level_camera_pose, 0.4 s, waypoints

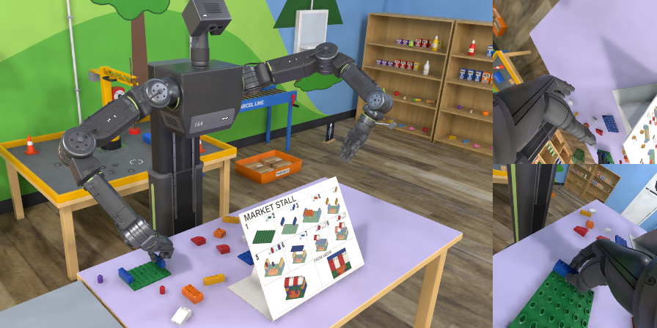R -251 833 1253, -16 96 21, 69 -4 73, 9, tips 14 29 103, 17 51 104, 7 50 105, -8 34 49, -15 29 50. L 378 564 1523, -57 60 -56, -1 -69 -73, 81, tips 13 10 103, 18 -89 104, 3 -90 105, -11 -90 102, -24 -88 86. Base. Camera 865, 1 37 93, 100 -3 0
R437708563484596521569496573009t500500500i500500500m500500500r500500500l500500500 L594641631443560444499431427081t500500500i500500500m500500500r500500500l500500500 B500500500

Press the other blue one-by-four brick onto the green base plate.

R437710563483596521569496573000t503534480i500482492m497482490l501500500 L594641631442560444499431428081 B501500500
